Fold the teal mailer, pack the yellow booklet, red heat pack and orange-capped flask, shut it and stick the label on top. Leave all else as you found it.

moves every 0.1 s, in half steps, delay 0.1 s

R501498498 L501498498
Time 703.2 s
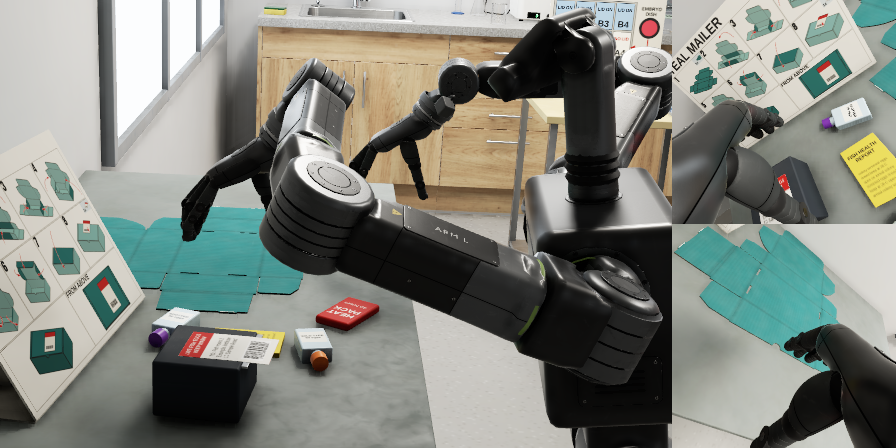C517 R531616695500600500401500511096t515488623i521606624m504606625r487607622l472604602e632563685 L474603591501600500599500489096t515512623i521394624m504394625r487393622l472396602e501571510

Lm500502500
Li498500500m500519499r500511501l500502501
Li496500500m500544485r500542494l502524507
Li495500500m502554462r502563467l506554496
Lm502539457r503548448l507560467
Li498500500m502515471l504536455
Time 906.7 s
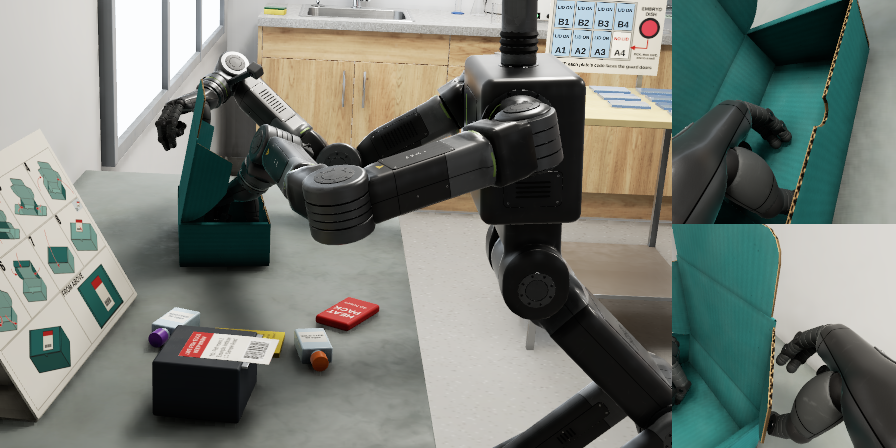C517 R437614748497582443426460445051t511515624i524581625m507580626r490540566l479539559e513627766 L464647710500600501579500438054t515488625i523419626m507419625r490460566l479461560e508601620

R507502473489518475500t507498501e514520508 Li501503499
R498502486493510485500e504508508 Lt501493499
R496500495t505500500
Li500498500
Rt504500500 Li500497500m500494502
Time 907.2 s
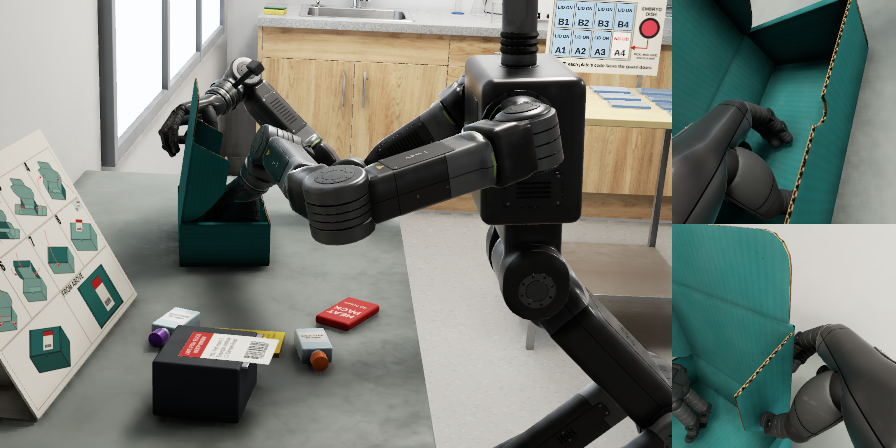C517 R440615743503577436414470460053t515513625i524581625m507580626r490540566l479539559e516632767 L464647710500600500579500438052t515487624i524422625m506418625r490460566l479461560e508601620

hold
Re498496486 Li500498500
Re493488458
Re488480437
Rt502500500e487474429 Lm500495502
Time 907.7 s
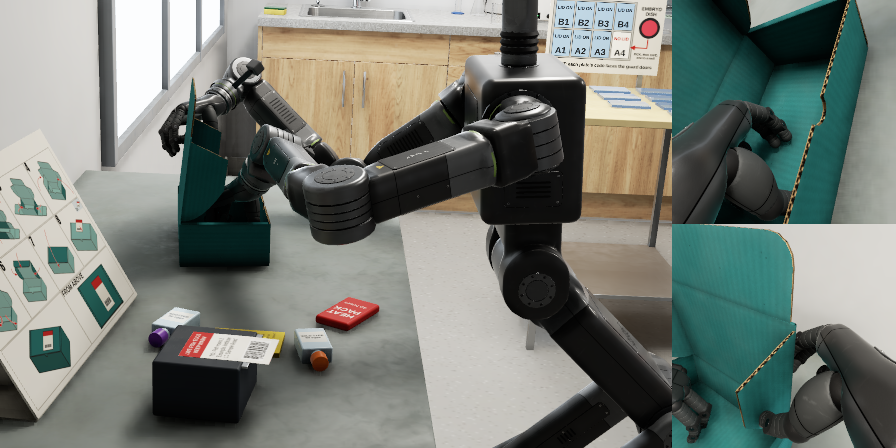C517 R440614743503577436414469460053t516513625i524581625m507580626r490540566l479539559e515630761 L464647710500600500579500438053t515487624i524420625m506418625r490460566l479461560e509601620

R498502499e487468432 Lt501493500
Rt501501500e486464436
Re489460440 Li499500501
Re490464451
Lm501496503
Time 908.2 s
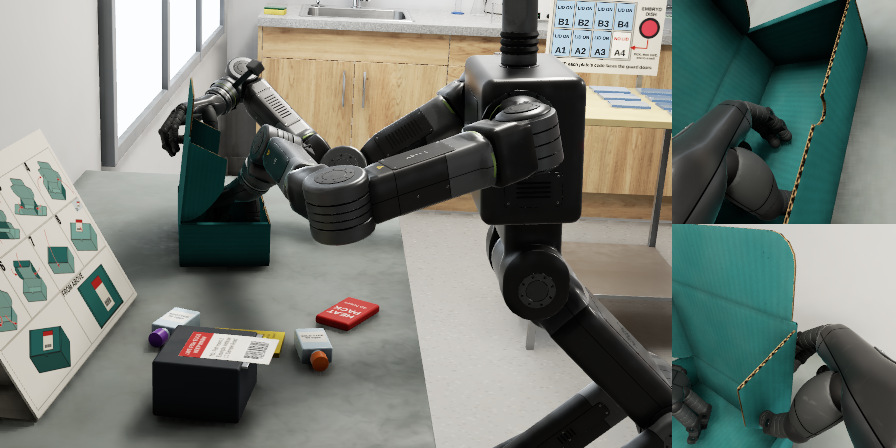C517 R440614743502577436414469460053t516513624i524581625m507580626r490540566l479539559e513622746 L464647710500600500578500438053t515487624i524420625m506418625r490460566l479461560e509601620

Rt501500500 Li500499500
Lm501496502
Rt501500500 Lt501493501
hold
R498502499501502498500t500503500i500497500m500496500
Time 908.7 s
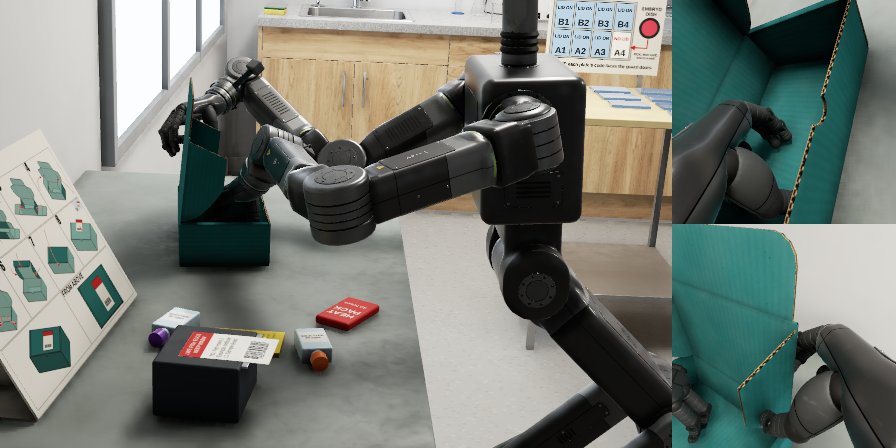C517 R440614743503577436414470460052t516513624i524581625m507580626r490540566l479539559e512621745 L464647710500600500579500438053t515487625i524419626m506418626r490460566l479461560e509601620

R496502495500504493500t499505500i500495500m500494500 Lm501496502
R494504491499508484500i500495500m500494500e503508507
R492504487498512482500t500504500i500495500m500494500e503514512 Lt501494499m500497502
R492504487498512479500t501504500i500495500m500494500e506516516
R490502486497512480500t501500500i500495500m500494500e502510514
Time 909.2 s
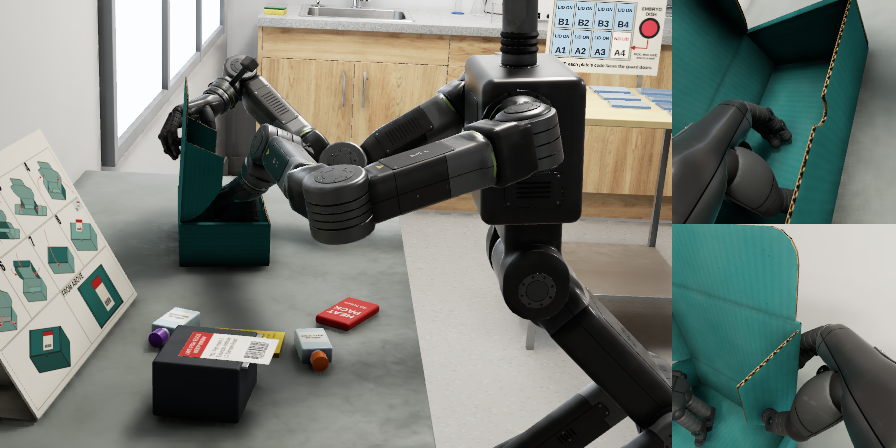C517 R439615741507576436408480466041t514517624i524573625m507571626r490540566l479539559e513623747 L464647710500600500579500438054t515487625i524419625m506419625r490460566l479461560e508601620

R489500485498512482500t501499500i500498500m500494500e501506516
R487498484498512482500i500501500m500494500e498506516
R487496484497510483500m500494499e497502518 Li500501500
R483498486497510483500m500494499e495498514
R480496486497512483500m500497500e493492510
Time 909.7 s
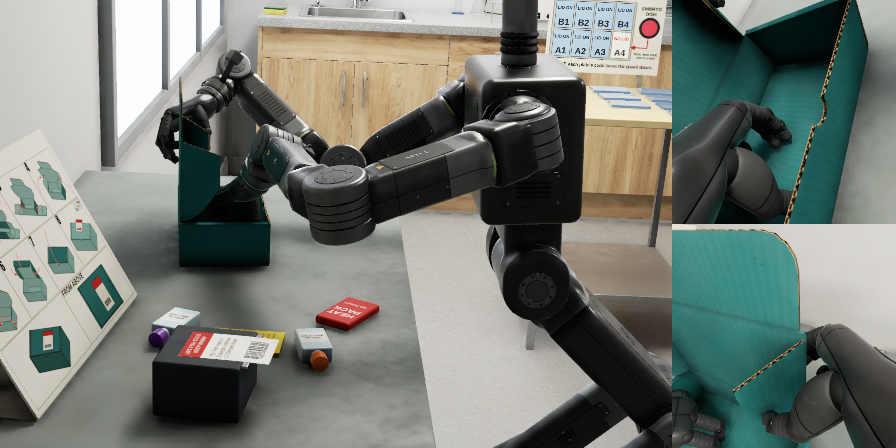C517 R437614737513574434404494474038t513514624i524573626m507562625r490540566l479539559e512623751 L464647710500600500578501438054t515488624i524419626m506419625r490460566l479461560e508601620

R480498486497510483500t503518498i499492499m499495498r500500498l500500499e493490507
R480498486498510486500t504533492i498484496m499488494r500500497l500500498e491490509
R479498488499508487500t505541486i498480494m499483490r500500497l501500497e493490510
R481498489501508488500t503524491i499489496m499486492r500500497e492490511
R484498491500506490500t502519492i499490497m498482491r500500497l501501497e494490513
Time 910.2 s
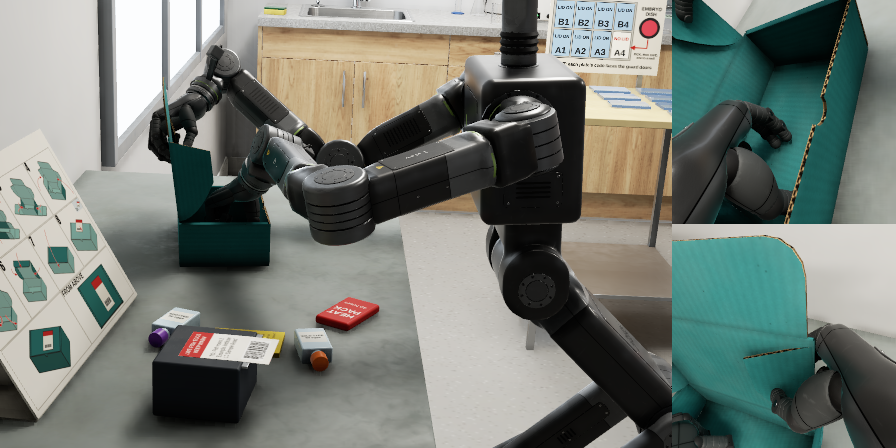C517 R433614734517571432402505481003t515538620i522557622m507555622r490540563l479539557e511621753 L464647710500600500578501438054t515488624i524419626m506419625r490460566l479461560e508601620

R487498491500506493500t502521491i499490497m498481491r500500497e495492511 Lt501493500
R490498493500504493500t503523490i499489496m499479490r500500497l500500498e496496512
R493500493501504496500t503526489i498488496m498479489r500500497l500500498e497498510 Lm501497502
Rt504528487m498478488l500500498e500502510 Lt501492500
R497500493r499501498l500501498 Lm502497501
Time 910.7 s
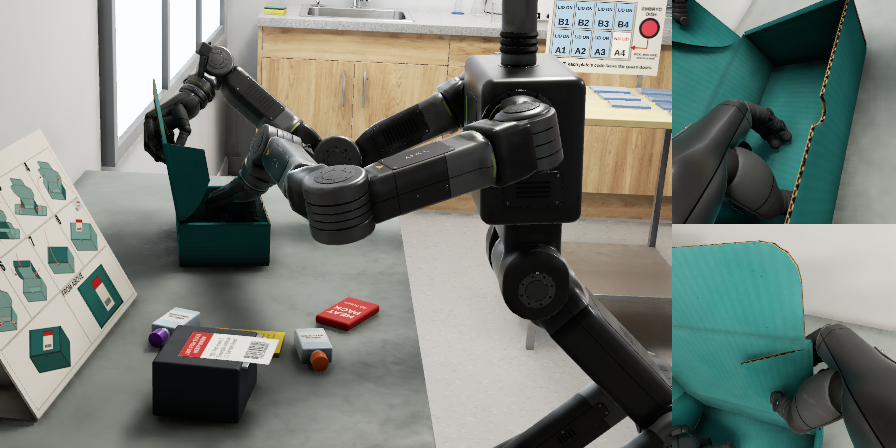C517 R430614733518571432402510485002t514535622i522553622m506552624r491540559l479540553e509620756 L464647710500600500579501438053t515488624i524419625m506419625r490460566l479461560e508601620

hold
Li501500500
Rt504529486r500501499l500501499
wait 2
R501502498t501516495i500494498m499489495e500506510
R503500502t500499500i500499500m500499500e500508517 Lt500492500
R503500512i500501500m500501500e501508523
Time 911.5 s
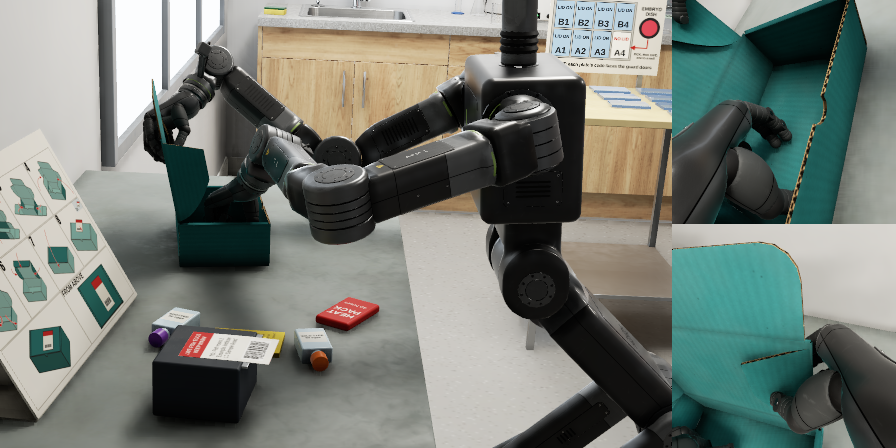C517 R430614733517571431402510485003t514534622i522553623m505551625r490541557l478541551e509620759 L464647709500600500579500439054t516487624i524419625m507418625r490460566l479461560e508601620

R505500523t500499500i499502500e501506526 Li500501500m500498502
R503498537t500500499i500503500m500502499e499502539
R501494547t500499499i500503500m500502499e498498550
R498490555t501493500i501511501m500513499r500500503l500500502e495492558 Lt499494500m500499502
R497486559t501490501i501514502m501518499r500499504l500499503e496488561 Li499501500
